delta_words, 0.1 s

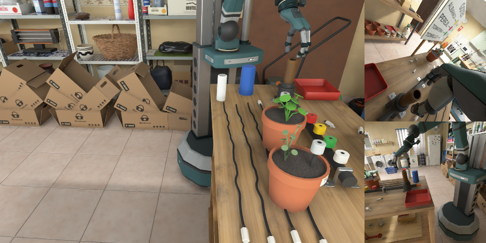R 388 220 864, 0 100 0, 21 0 -98, 64, tips 15 7 124, 21 86 125, 4 86 125. Base. Camera 1249, -1 50 87, 100 1 0

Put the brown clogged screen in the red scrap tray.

R down 10 tipaway 0 close 7t500506500i500494500m500494500 B500500500
